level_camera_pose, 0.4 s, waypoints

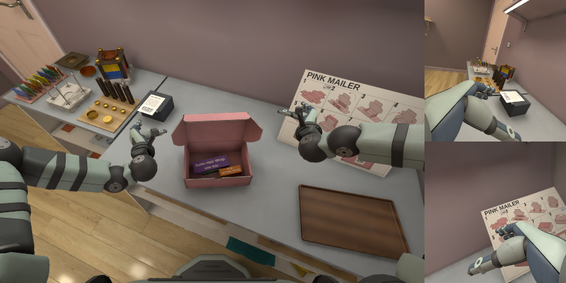R 257 466 456, -42 43 80, 89 1 46, 81, tips 22 -2 106, 18 90 104, 4 95 104, -11 95 101. L -209 526 434, 33 42 84, 93 1 -37, 81, tips 13 11 103, 18 -89 104, 3 -90 105, -10 -90 103. Base. Head 0 54. Camera 710, 0 81 58, 100 0 0
R564617364458543580589501546081t500500500i500500500m500500500r500500500 L448631358533542584593501463081t500500500i500500500m500500500r500500500 B500500500 E500500

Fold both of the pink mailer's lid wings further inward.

R564619365t491491498i500499500m500495501r500495502 Lt500499500m500501500
